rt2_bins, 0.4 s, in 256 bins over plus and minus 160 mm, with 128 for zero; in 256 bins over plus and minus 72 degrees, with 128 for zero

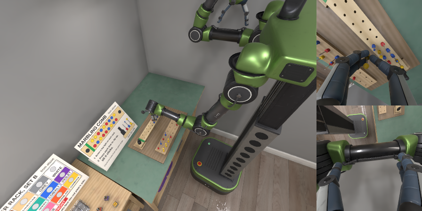R 260 -219 1526, 0 0 -100, 100 0 0, 126, tips 0 -75 146, 12 74 147, -12 74 147. L 577 236 916, -1 0 -100, 73 -68 -1, 1, tips 0 9 146, 12 -8 147, -12 -11 146. Base. Camera 77 759 1898, 42 -50 -76, -83 -55 -9

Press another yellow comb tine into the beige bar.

0 128 128 128 128 128 128 0 128 128 128 128 128 128 128 128 128 145 132 94 127 128 127 255 128 128 128 128 128 128 128 128 128 128 128 128
